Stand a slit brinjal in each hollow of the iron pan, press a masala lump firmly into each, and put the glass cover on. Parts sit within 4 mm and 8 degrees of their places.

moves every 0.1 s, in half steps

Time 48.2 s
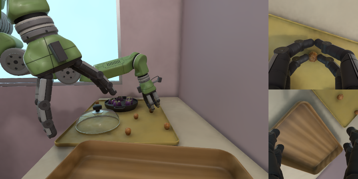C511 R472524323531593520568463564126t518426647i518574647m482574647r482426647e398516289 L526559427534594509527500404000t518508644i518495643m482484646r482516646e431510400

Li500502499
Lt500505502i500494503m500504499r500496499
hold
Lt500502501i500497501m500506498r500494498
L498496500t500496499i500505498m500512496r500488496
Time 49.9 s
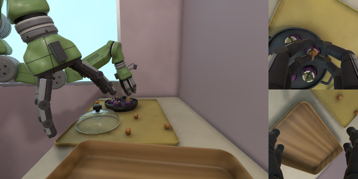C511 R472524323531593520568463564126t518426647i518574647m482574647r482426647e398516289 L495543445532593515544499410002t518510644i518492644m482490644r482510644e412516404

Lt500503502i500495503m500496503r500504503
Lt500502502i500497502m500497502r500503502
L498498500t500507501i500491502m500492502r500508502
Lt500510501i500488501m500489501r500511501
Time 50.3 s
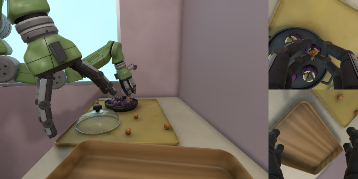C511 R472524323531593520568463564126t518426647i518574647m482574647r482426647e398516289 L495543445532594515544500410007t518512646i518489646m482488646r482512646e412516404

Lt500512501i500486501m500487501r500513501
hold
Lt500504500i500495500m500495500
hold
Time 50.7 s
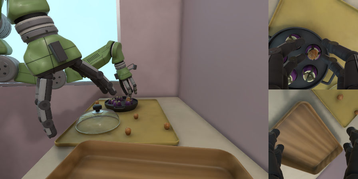C511 R472524323531593520568463564126t518426647i518574647m482574647r482426647e398516289 L495543445532594515544500410032t518524647i518476647m482476647r482524647e412515404

hold
hold
L498500500498512498500t500499500i500501500m500501500r500499500
L496500499495526495500t500495498i500506498m500506498r500493498
L494502499495532493500t500499500i500502500m500502500r500498500
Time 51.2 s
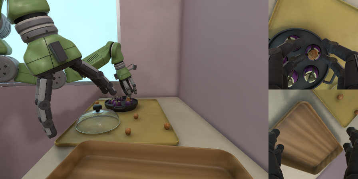C511 R472524323531593520568463564126t518426647i518574647m482574647r482426647e398516289 L495544445534593511536498407030t518523646i518477646m482477646r482523647e411516405

L494504499493534492500
L496510499493536492500
L496512499493536492500r500501500
L497514497493536492500
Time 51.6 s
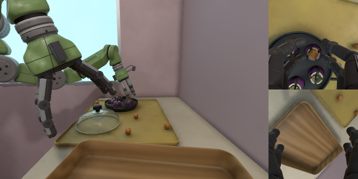C511 R472524323531593520568463564126t518426647i518574647m482574647r482426647e398516289 L495546444540591497511492401029t518523647i518478647m482478647r482522647e409517408

L497514497493534494500
L498512500495528495500
L498508500497520495500
L498504500498510498500
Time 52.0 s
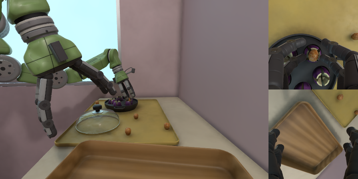C511 R472524324531593520568463564126t518426647i518574647m482574647r482426647e398516289 L495549444542590485489488401029t518523647i518478647m482477647r482522647e409517411

L498500498
hold
Lt500497500i500503500m500503500r500497500
Lt500495500i500505500m500505500r500495500
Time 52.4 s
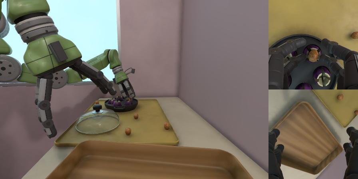C511 R472524323531593520568463564126t518426647i518574647m482574647r482426647e398516289 L495549444542589484488488401029t518523647i518478647m482478647r482522647e409517411

L498500500t500495500i500505500m500505500r500495500
Lt500495500i500505500m500505500r500495500
Lt500495500i500505500m500505500r500495500
Lt500497500i500502500m500503500r500499500
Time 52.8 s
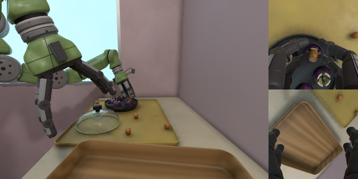C511 R472524323531593520568463564126t518426647i518574647m482574647r482426647e398516289 L494549444542589484488488401015t518516647i518484647m482483647r482517647e409517411

Lt500497499i500504498m500505498r500494498
Lt500495497i500508496m500510495r500489495
Lt500493496i500511495m500513494r500486494
hold
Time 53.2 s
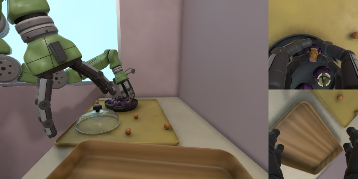C511 R472524323531593520568463564126t518426647i518574647m482574647r482426647e398516289 L494549444542589484488488401002t518510644i518492643m482484646r482516646e409517411

Lt500498499
Li500502500
Lt500502501i500498501m500508497r500492497
Lt500503501i500495502m500506498r500495498
Lt500499500i500501500m500511496r500490496
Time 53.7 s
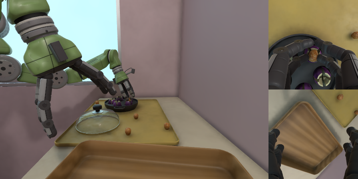C511 R472524323531593520568463564126t518426647i518574647m482574647r482426647e398516289 L494549444542589484488488401002t518510644i518492643m482484646r482516646e409517411

Lt500497499i500503498m500512495r500488495
Lt500497499i500504498r500488496
hold
hold
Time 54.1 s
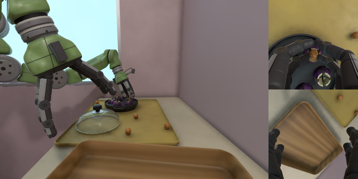C511 R472524323531593520568463564126t518426647i518574647m482574647r482426647e398516289 L494549444542589484488488401000t518508644i518494642m482484646r482515646e409517411

Lr500488496
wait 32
L498492498
L498486498
L500482500499496506500
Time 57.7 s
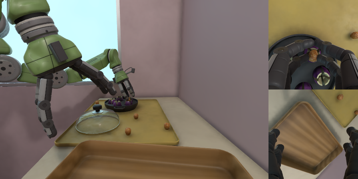C511 R472524323531593520568463564126t518426647i518574647m482574647r482426647e398516289 L494548444542589484488488401000t518508644i518494642m482485646r482515646e409516411

L500486500499490512500
L502490498500484518500
L504496501499478522500
L506498501498476526500
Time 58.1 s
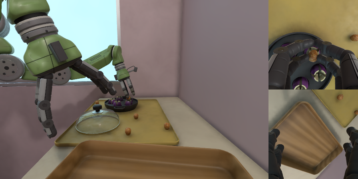C511 R472524323531593520568463564126t518426647i518574647m482574647r482426647e398516289 L495546444532594488501487401000t518508644i518494642m482485646r482515646e414511412

L504502501498476526500
L504502501498476526500
L503502503498476526500
L503500503498476526500
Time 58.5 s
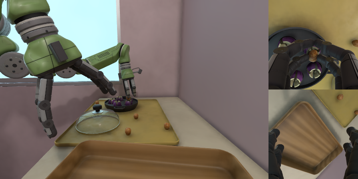C511 R472524323532593520568463564126t518426647i518574647m482574647r482426647e398516289 L496547445515598490521487403000t518508644i518494642m482485646r482515646e422504413

L502500502498476526500
L502502502498474526500
L502502500498476526500
L502504500498476526500
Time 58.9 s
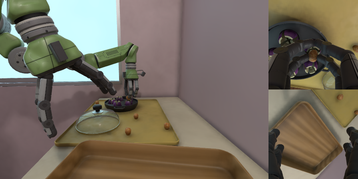C511 R472524323532593520568463564126t518426647i518574647m482574647r482426647e398516289 L496548446497599490540492409000t518508644i518494642m482485646r482515646e430495416

L502504502499476524500
L500506502500480520500
L500506500501486515500
hold
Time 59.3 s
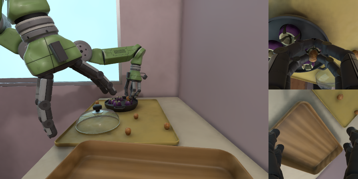C511 R472524323531593520568463564126t518426647i518574647m482574647r482426647e397516289 L496550446483598487554498416000t518508644i518494642m482485646r482515646e438487418

hold
L496496499500500500500
hold
hold
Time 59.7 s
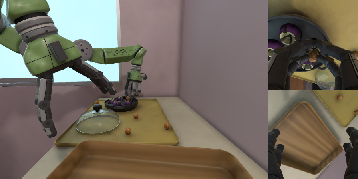C511 R472524323532593520568463564126t518426647i518574647m482574647r482426647e397516289 L496550447482598487555499416000t518508644i518494642m482485646r482515646e438487419

hold
L499502496505500503500
L499504496511500506500
L499506494511500506500
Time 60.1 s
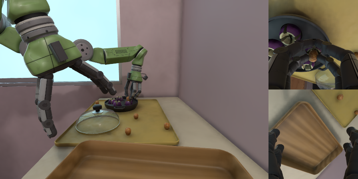C511 R472524324531593520568463564126t518426647i518574647m482574647r482426647e397516289 L496551446480598491555503416000t518508644i518494642m482485646r482515646e439487418

L499506496509500504500m500512496
L498504498t500502501i500498501m500508497r500492497
L498504498t500507502i500491503m500501499r500499499
Lt500510503i500487504m500497501r500504501
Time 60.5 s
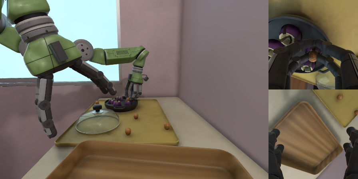C511 R472524323531593520568463564126t518426647i518574647m482574647r482426647e397516289 L496552446478597495555508417003t518511644i518492643m482484646r482515646e440487416

Lt500509502m500497501
L496500499i500493502m500497501r500505502
Lm500498500
L497496497m500499500r500504501
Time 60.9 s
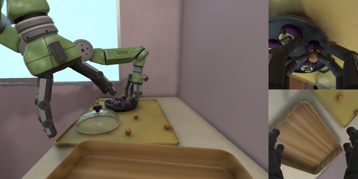C511 R472524323531593520568463564126t518426647i518574647m482574647r482426647e398516289 L496552446478597495555508417022t518519646i518482646m482481647r482518646e440487416

L497490497500502498500t500503500i500497500m500498500r500506501
L497482497505504487500i500497500m500497500
L495476497512508474500i500497500r500502500
L491476494513508468500
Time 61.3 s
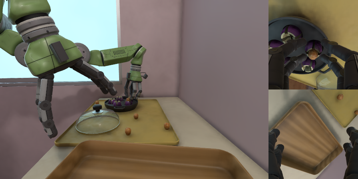C511 R472524324531593520568463564126t518426647i518574647m482574647r482426647e397516289 L497549446487599499553506415028t518522647i518478647m482478647r482524647e434493414

L490478492513510466500r500499499
L491484494513510466500
L493490496513510466500
L493494496513510466500
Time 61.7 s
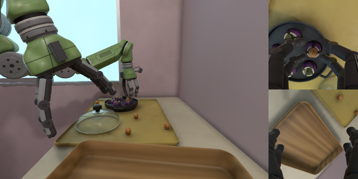C511 R472524323531593520568463564126t518426647i518574647m482574647r482426647e398516289 L496546445513599509547502412029t518522647i518478647m482477647r482522646e421506408

L493496496513508470500
L495496497508506481500
L497498497502502492500
hold
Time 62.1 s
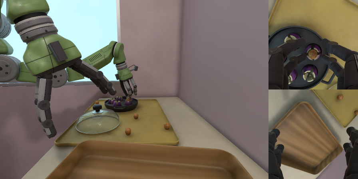C511 R472524323531593520568463564126t518426647i518574647m482574647r482426647e398516289 L495545445528595514544500410029t518522647i518477647m482477647r482522646e414514405

hold
Lt500497500i500503500m500503500r500498500
Lt500495500i500505500m500506500r500496500
Li500505500
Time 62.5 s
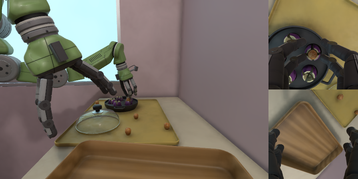C511 R472524323531593520568463564126t518426647i518574647m482574647r482426647e398516289 L495545445528595513544500410024t518520647i518480647m482480647r482521646e414514405

Lt500495500i500506500m500506500r500496500
Lt500495500i500505500m500506500r500496500
Lt500495500i500506500m500506500r500496500
Lt500495500i500506500m500506500r500496500
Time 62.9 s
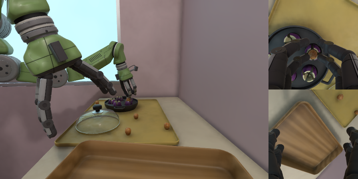C511 R472524323531593520568463564126t518426647i518574647m482574647r482426647e398516289 L495545445528595513544500410012t518514646i518486647m482487647r482516646e414514405

Lt500495500i500506500m500506500r500496500
Lt500495500i500506499m500506499r500496500
Lt500495500i500506499m500506499r500496500
Lt500495500i500505500m500504500r500496500
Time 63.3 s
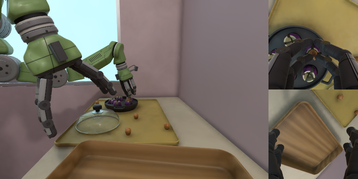C511 R472524323531593520568463564126t518426647i518574647m482574647r482426647e398516289 L495545445528595513544500410000t518507647i518493646m482493646r482512646e414514405

Lr500496500
Lr500496500
L498502500r500495500
L498508500r500495500
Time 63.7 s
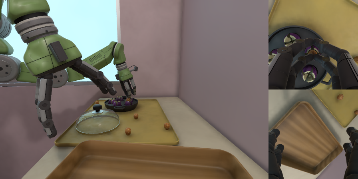C511 R472524323531593520568463564126t518426647i518574647m482574647r482426647e398516289 L495546445528595513544500410000t518506647i518493648m482494647r482508647e414514405

L498516500t500495498i500508497m500506497r500495498
L498522500
L498528500t500495498
L498534500t500494498m500506499
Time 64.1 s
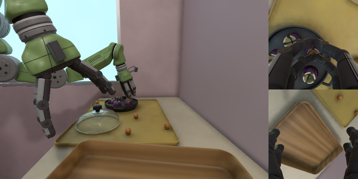C511 R471524323532593520568463563126t518426647i518574647m482574647r482426647e398516289 L495547445529595514544500410000t518506647i518494648m482496645r482509647e413515405

Lr500494498
Lt500495498i500507497m500505499
hold
L498532498i500507497
L498530498t500496497i500506497
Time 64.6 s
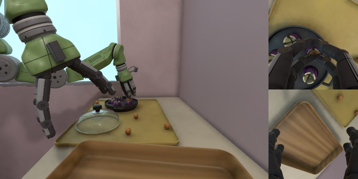C511 R471524323532593520568463563126t518426647i518574647m482574647r482426647e398516289 L495547445528595514544500410000t518506647i518494648m482496645r482510646e414515405

L498516498t500502498i500500498m500499500r500498499
L499500496t500511499i500490499m500489501r500506500
L504480480500504500500t500517500i500483500m500482501r500512500
L508464461502508498500m500482501r500512500
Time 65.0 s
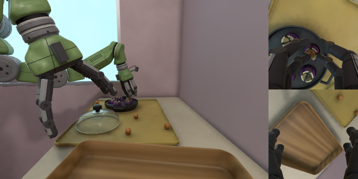C511 R472524324531593520568463564126t518426647i518574647m482574647r482426647e398516289 L496545443528595513542500409020t518519647i518483647m482485646r482516646e414514404

L512476433502514498500i500490500m500489501
L515500411500518498500
L519518402500520498500
L523524405500520498500
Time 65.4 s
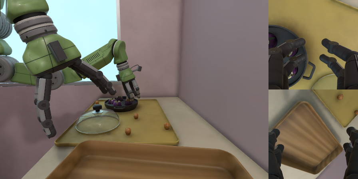C511 R472524323532593520568463563126t518426647i518574647m482574647r482426647e398516289 L500545424530595510530501405031t518523647i518477647m482477647r482522646e413515398

L521524411498518498500t500499500i500501500
L518518418498518498500
L514510435500514498500
L508506453500510498500
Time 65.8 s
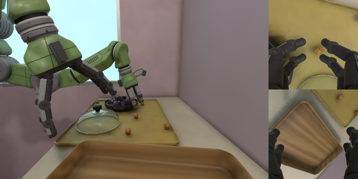C511 R472524323531593520568463564126t518426647i518574647m482574647r482426647e398516289 L504549409532594507519501402029t518523647i518478647m482477647r482522646e413518392

L503502476
L500500492
hold
hold
L500512502
